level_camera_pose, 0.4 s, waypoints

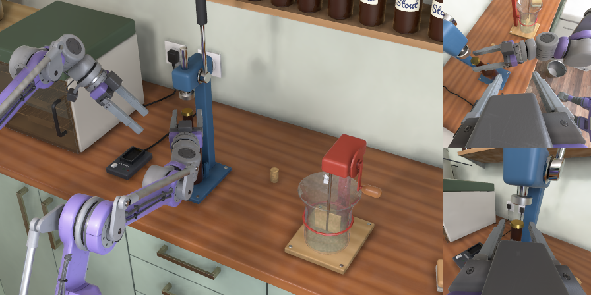R -130 1027 1587, -2 5 100, 100 0 2, 52. L -233 953 1456, 65 76 -5, -8 0 -100, 68. Camera 1264, -2 58 81, 100 4 0
R468757647498505600600500502052 L442738614565576495492500400068

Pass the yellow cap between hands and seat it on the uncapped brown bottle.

R468757647498505600600499502080 L442738614565576495492500400080
